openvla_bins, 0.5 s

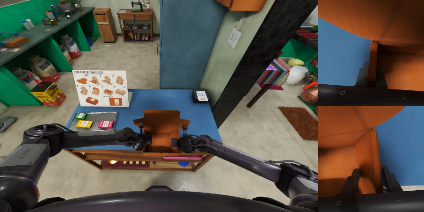R 113 238 756, -13 26 96, 99 10 10, 47. L -98 219 795, 0 16 99, 100 2 0, 9. Base. Head 0 50. Camera 1578, 0 -64 -77

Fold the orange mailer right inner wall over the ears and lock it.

128 115 150 144 150 112 107 128 128 128 128 128 128 0 128 128 128 128 128
